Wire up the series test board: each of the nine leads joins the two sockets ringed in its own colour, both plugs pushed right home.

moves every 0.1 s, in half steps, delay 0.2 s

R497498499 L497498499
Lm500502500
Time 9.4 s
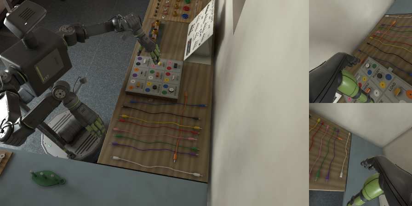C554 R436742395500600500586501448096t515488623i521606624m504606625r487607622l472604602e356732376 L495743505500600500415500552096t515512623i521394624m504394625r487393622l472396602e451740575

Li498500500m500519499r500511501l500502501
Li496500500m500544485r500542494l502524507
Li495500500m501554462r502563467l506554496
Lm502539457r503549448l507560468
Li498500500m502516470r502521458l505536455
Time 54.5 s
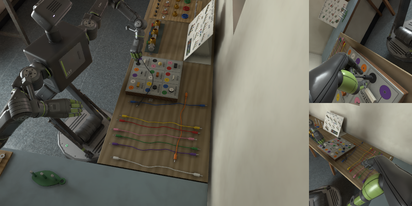C554 R410716402491587549598500518096t515488623i521606624m504606625r487607622l472604602e340730372 L479788549523597487549500587007t515469625i515437625m506456570r490460563l478460556e430721621

Lm500500502r500500502l500500502
hold
Lt500494500i501505500m500500502r500500501l501501502
L499498498500500504500l501501501
L499498498502500506500t500494500i501505500
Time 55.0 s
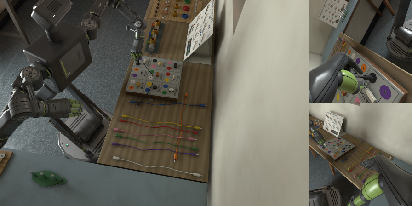C554 R410716402491587549598500518096t515488623i521606624m504606625r487607622l472604602e340730372 L479788549523597487549500587007t515469625i515437625m507456573r490460566l478460559e430721621

Lt500497499i500503499
Lt500491497i501509497m500500498r500500498l500500498
L500500500t501485494i502515494m500500497r500500497
L500502500t502482493i503517493m500500497r500500497l501500497
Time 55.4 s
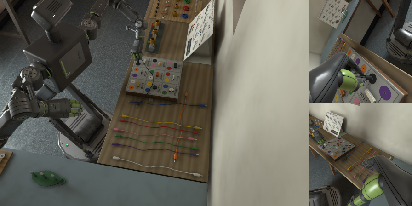C554 R410716402491587549598500518096t515488623i521606624m504606625r487607622l472604602e340730372 L479788549520597488549501587000t515462624i516443625m507457574r490460566l479461560e431722621

L499508503m500500497r500500497l501499497
L499516503m500500497r500500497
L499520503m500500497r500500497l500500498
L499524503m500500497r500500497l500500498
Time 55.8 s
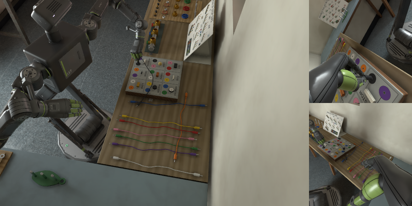C554 R410716402491587549598500518096t515488623i521606624m504606625r487607622l472604602e340730372 L479789549521597488549501587000t515461624i516445624m507456571r490460562l479460556e431721621

L500530504
L500534504m500500497r500499497l500499498
L502534503
L502534503m500500497l500499498
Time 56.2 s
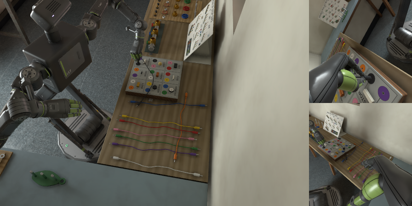C554 R410716402492587549598499518096t515488623i521606624m504606625r487607622l472604602e340730372 L479790549521597487549501587000t513461623i516446624m507456567r490460559l479460554e431721621

hold
Lm500499498r500499499l500499499
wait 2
L504514502t504483494i502513495r499499500
L504500502t504491497i501505498m500500502r500500502l500501501
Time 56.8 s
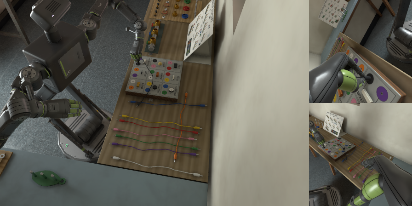C554 R410716402491587549598499518096t515488623i521606624m504606625r487607622l472604602e340730372 L479791550521597487549501587000t512462624i517447624m507455563r490459556l478458551e431721621

L504490500t503504500i499494501m500501506r500501506l501502506
L501480502t502511501i498488502r500501505l501502507
L489470505t501512501i498488501
L478468502501498502500i499492500m499500502r500500502l500501503
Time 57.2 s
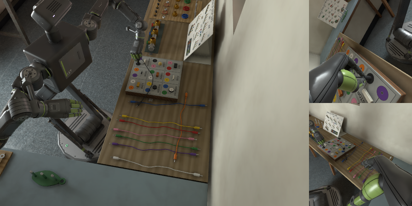C554 R410716402491587549598500518096t515488623i521606624m504606625r487607622l472604602e340730372 L479790550520597488550501587000t514462624i516444624m507456566r490459559l478460553e431721621

L481470481503488505500t500503500i500497500m499500502r500500502l500500502
L492472458506476510500m500500502r500500502
L503482441507470515500m500500502r500500502
L511492431505468516500i500501500m500500502r500500502
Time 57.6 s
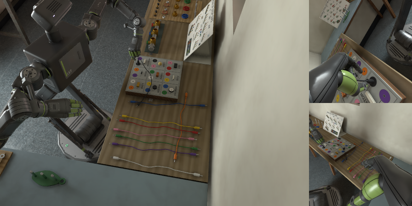C554 R410716402491587549598500518096t515488623i521606624m504606625r487607622l472604602e340730372 L476784549519598490546500589014t515474625i515433625m506456570r490459563l478461559e428720622

L512498429503468517500m500500502
L513500430503468517500m500500502
L511500431503466517500
L511500431502466515500
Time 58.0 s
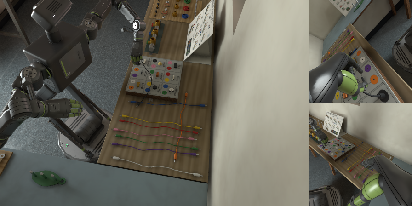C554 R410716402491587549598500518096t515488623i521606624m504606625r487607622l472604602e340730372 L477782535509600497524500597014t515474624i515433626m506456573r490459566l478461560e439722618

L511502431501466516500
L512504433499466517500
L512504433498468515500
L510504434496468517500
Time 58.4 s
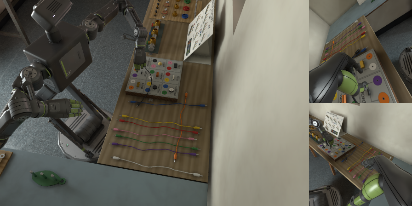C554 R410716402491587549598500518096t515488623i521606624m504606625r487607622l472604602e340730372 L480782518495600500496500600014t515474624i515433626m506456574r490459566l478461560e456729610

L509506435496466517500
L509508435496466517500
L510512437495468515500e538518459
L510514437492468514500e534516460
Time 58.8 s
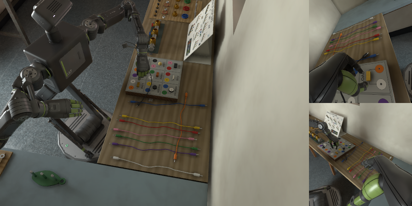C554 R410716402491587549598500518096t515488623i521606624m504606625r487607622l472604602e340730372 L482783505484599496475500597014t515474624i515433626m506456574r490459566l478461560e464733603

L508518438492466514500e531520459
L506524442491466515500e527524460
L504530446490468514500
L502534451491468513500
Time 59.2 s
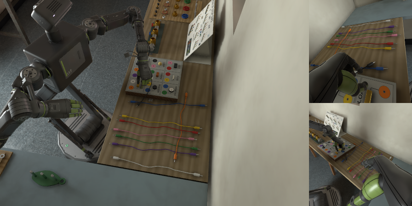C554 R411716402491587549598500518096t515488623i521606624m504606625r487607622l472604602e339730372 L484787490474596486452500588014t515474624i515433626m506456574r490459566l478461560e472737593

L500536460490470511500
L501534468491476508500
L499528479493482507500
L497522488494486506500
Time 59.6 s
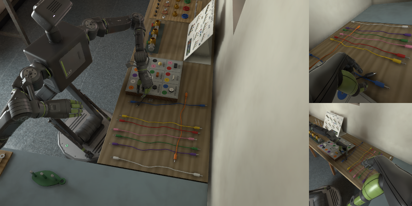C554 R411717402491586549598500518096t515488623i521606624m504606625r487607622l472604602e340730372 L485794479470591473433500574014t515474624i515433626m506456574r490459566l478461560e476744586

L500512496497492502500
L500502500
hold
hold
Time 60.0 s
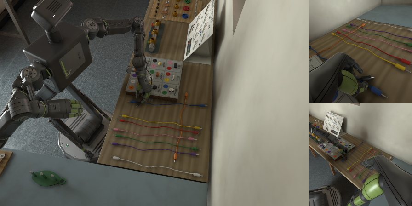C554 R410716402491586549598500518096t515488623i521606624m504606625r487607622l472604602e340730372 L485800475469589466425500567014t515474624i515433626m506456574r490459566l478461560e477749584

hold
hold
L496498505
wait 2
L498496501
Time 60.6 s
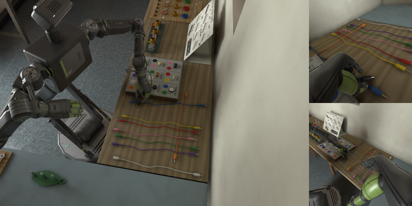C554 R411717402491586549598500518096t515488623i521606624m504606625r487607622l472604602e340730372 L485800475469589466425500566014t515474624i515433626m506456574r490459566l478461560e476749584

hold
L498500501
L498508494500504500500
L499516484499510498500
L500522481497514499500
